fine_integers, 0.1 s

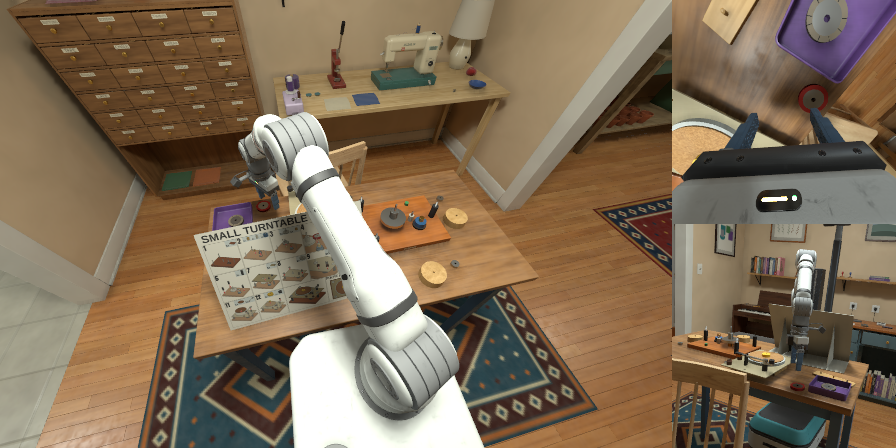R 678 263 876, 0 0 -100, 79 62 0, 74. Base. Head -11 51. Camera -2 136 1546, 61 -11 -78, -18 -98 0
67772,26311,87650,13761,28208,38,7433,0,0,0,-1838,8981

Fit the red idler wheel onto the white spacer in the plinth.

69731,27990,86034,13762,28215,26,7433,10,0,0,-1836,8982
